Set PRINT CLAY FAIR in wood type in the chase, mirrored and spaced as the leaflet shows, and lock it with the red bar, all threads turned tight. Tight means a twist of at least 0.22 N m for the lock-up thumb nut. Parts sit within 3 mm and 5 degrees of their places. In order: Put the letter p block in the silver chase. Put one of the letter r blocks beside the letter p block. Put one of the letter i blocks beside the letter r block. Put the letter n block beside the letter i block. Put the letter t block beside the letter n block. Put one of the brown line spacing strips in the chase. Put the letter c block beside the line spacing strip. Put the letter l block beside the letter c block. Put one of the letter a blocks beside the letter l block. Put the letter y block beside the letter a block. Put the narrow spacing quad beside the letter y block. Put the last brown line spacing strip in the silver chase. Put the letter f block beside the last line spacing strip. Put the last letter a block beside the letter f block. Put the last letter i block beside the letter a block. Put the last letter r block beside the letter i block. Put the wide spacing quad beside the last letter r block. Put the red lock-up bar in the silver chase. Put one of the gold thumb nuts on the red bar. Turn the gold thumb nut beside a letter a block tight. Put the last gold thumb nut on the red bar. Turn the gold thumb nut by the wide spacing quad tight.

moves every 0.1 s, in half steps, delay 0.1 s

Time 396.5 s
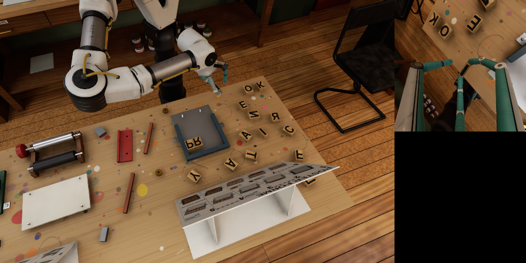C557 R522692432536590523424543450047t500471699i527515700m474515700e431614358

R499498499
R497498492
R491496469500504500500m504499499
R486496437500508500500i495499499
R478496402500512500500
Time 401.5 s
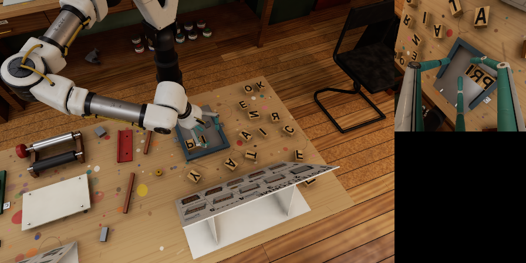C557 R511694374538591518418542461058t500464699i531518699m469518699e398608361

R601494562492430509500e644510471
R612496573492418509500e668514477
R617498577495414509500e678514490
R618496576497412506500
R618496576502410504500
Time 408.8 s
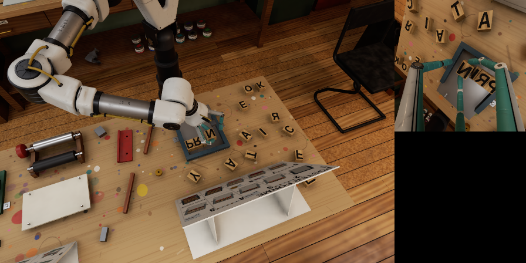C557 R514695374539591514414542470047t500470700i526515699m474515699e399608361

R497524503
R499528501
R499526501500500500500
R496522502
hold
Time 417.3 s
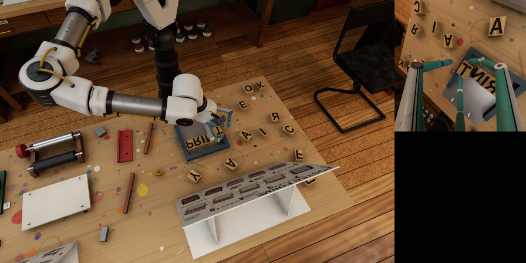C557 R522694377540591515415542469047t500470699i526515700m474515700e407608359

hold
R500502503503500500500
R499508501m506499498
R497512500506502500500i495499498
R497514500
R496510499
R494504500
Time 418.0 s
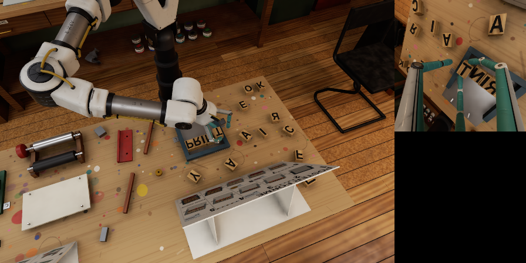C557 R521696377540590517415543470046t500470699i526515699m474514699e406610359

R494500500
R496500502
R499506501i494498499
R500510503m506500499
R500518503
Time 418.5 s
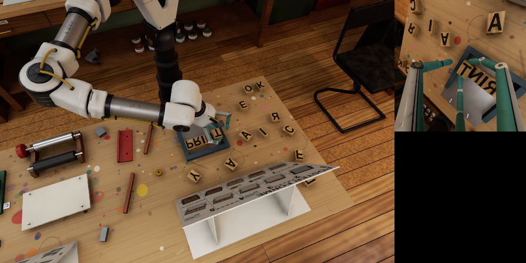C557 R520697376540590517415543471046t500470699i526515699m474514699e406610359

R500520506
R502518504i494499500
R503512506
R502506504
hold
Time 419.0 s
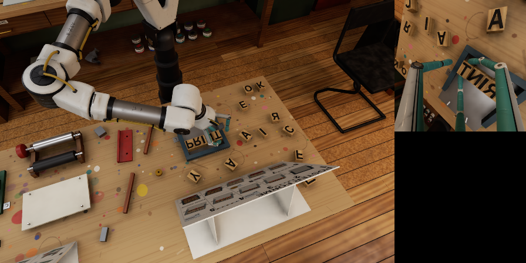C557 R521701376540590517415543471046t500470699i526515700m475515699e407612360

Ri493499499m505499500
R500498503
hold
hold
R504496504t500495500i499503499m501502499
R507494504t500494500i500504499m500502499e504496498
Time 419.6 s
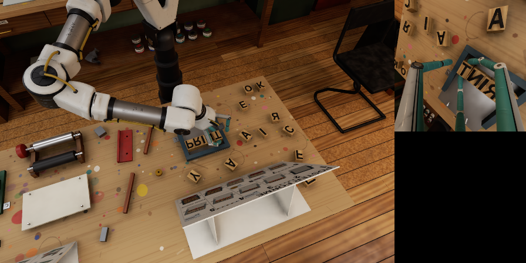C557 R521701376540590517415543471048t500469699i526515700m474516700e407612360

Ri501504499m499502499e504494498
R504496504i501502499m499501499
Ri502501499m499501499
Ri503500500m498500500
Ri503499501m497500501
hold
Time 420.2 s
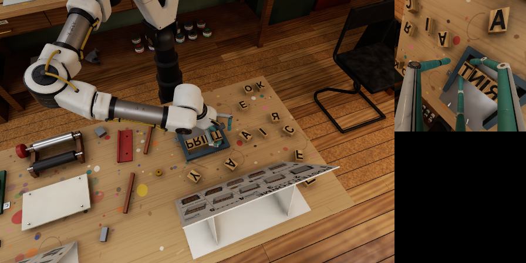C557 R522701377540590517415543471057t500465699i530518699m470518699e408611359

R500492503
R500486503
R499474501
R496462502
R481460491500502503500t500505500i495497500m505497500
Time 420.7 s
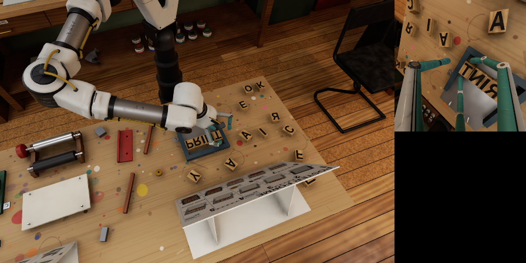C557 R521698376540590517415543471058t500465699i531518699m469518700e407610359

R460468476500504506500t500511500i491494500m510494500
R432482455500508511500t500503499i496498499m504498499
R403490436499512516500t500513497i483490495m517490495
R383494423498514520500t500504500i497499500m503498500
R373494416496516521500t500502502i500500502
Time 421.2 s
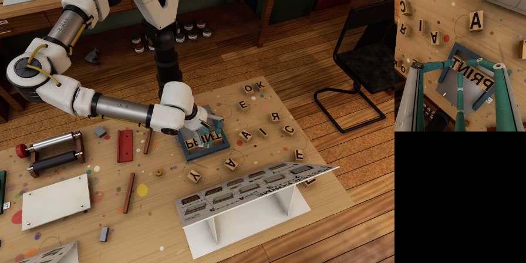C557 R507694367534593514410536476024t500479698i515509697m485509697e396606362

R370494413496516521500t500504500i495497500m505497500
R370494413496516521500t500500501i502501501m498501501
R369494412496516521500
R369496412495518523500t500496501
R369496412495518523500
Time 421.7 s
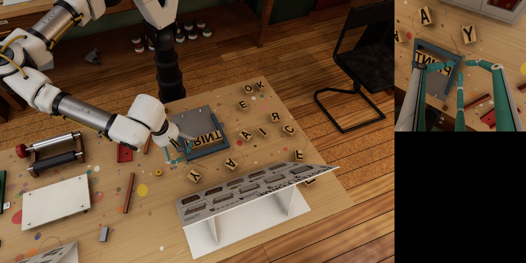C557 R479694348521597509404523486033t500477700i520512700m480511700e381602368

R369496412495518523500
R370496413494518521500
R370496413494516521500
R375502417492516520500
R383508423493516519500
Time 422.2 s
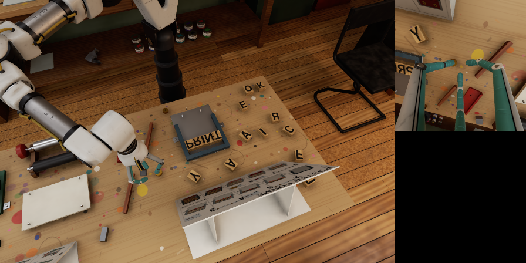C557 R452694329508600503400508497034t500476700i520512700m480511700e373600373

R405512437493512516500
R431514457495510511500
R460510476
hold
R494500497
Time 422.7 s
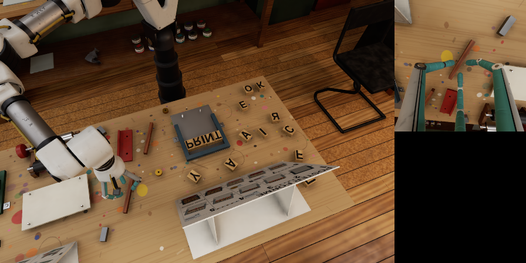C557 R438697320501600501400501504034t500476700i520512700m480511700e371599374

R499498501499500501500
hold
hold
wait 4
R502506504
R502514504
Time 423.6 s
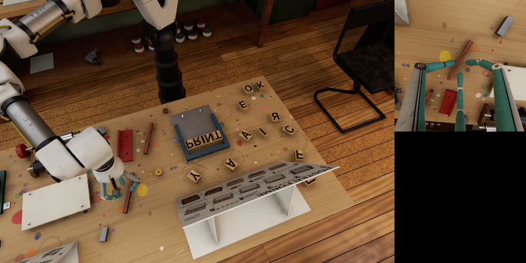C557 R437697319500600500400500504034t500476700i520512700m480511700e371599374

R502530504
R502540504500502500500t500503500i497498500m503499500
R502542504t500506500i495497500m505497500
R500532503
R499518504t500505500i496497500m504497500
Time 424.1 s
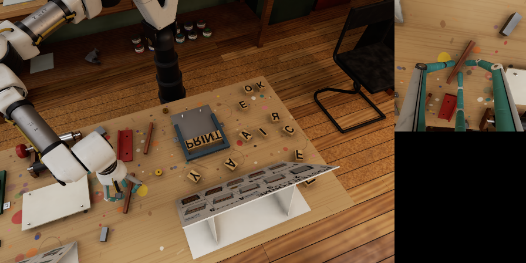C557 R438704320500600500400500504025t500481700i517510700m484510700e373601373

Rt500509497i490494496m510494496
R500496503t500502500i498499500m502499500
R500488503t500504499i497498499m503498499
R500468503t500508497i495495498m505495498
R500448503t500509497i491493496m509493496
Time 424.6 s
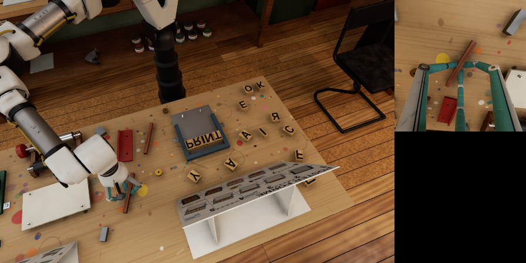C557 R437705320500600500400500505015t500485699i511508699m489508699e372601373

R502440504t500506498i494496498m506495498
R502446504t500505499i500497500m501496500
R500464503t500504499i504498501m496497501
R500478503t500503499i503499500m497499500
Rt500502500i503499501m497499501
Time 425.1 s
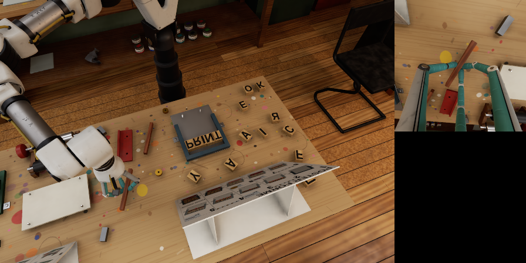C557 R438696320500600500400500505011t500485699i508507698m492507698e370599374

Rt500501500i503499501m498500501
Ri501499500m499499500
Rt500501500i501500500m499500500
hold
Rt500500499i502500500m498500500
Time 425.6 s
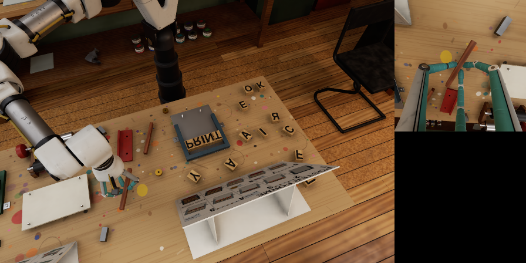C557 R438695320500600500400500505015t500484700i511508698m490508699e370599375

R504496507
R509496514500504500500m498499500
R525496529500514500500t500505499i497497499m503496499
R547496552500526500500t500510497i490493496m510493496
R574496579500540500500t500517494i482488492m518489492
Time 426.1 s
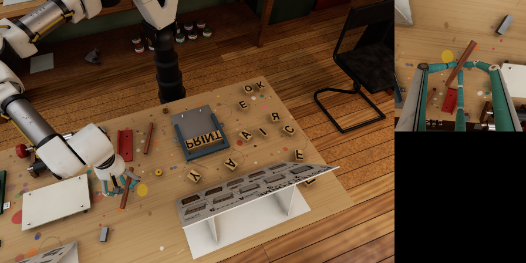C557 R441695323500600500401500511012t500485699i509507698m491507698e371599374

R596496602500552500500i485489493
R608496616500560500500t500512496i495492498m505491497
R614496621500562500500t500509497i496494498m504494498
R617496624500564500500t500507498i498495499m502495499e560516466
R617496624501564501500t500506499i499496500m500496500e573516461
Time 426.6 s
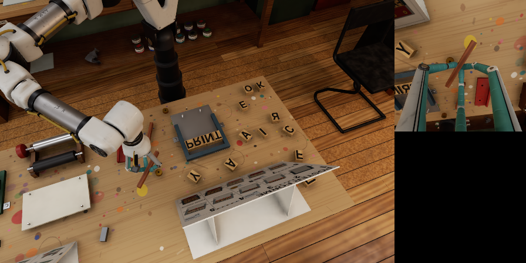C557 R462695345500600500412500548008t500485698i505506697m495507697e379602369

R617496624501564501500t500505499i501497500m499497500e585518459
R615498626501564501500t500504499i502498500m498498500e597520459
R615498623500564500500t500503500i504499501m497499501
R615500623501564499500t500502500i504499501m496499501
R605504613501560499500t500501500i504500501m496499501
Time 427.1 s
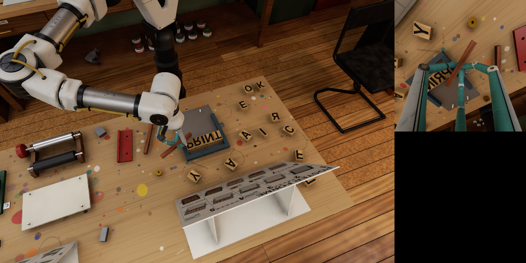C557 R483695367500600500438500579011t500485699i508507698m493507698e399606361

R592508598501552499500m497500501
R567508575500538500500t500500499i502501501
R541506547500524500500i502500501m498500501
R520504525m498500500
Rt500504500i498497499m502497499
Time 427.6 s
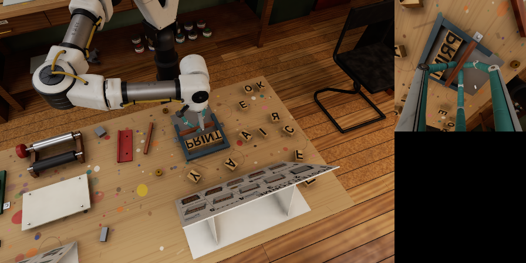C557 R499697383500600500464500593016t500484699i512508699m489508699e415611358

Rt500508498i493494497m507494497
Rt500509497i491494496m509494496
Rt500508498i495495498m506495498
Rt500506499i501497500m499497500
Rt500504499i505498501m495497501
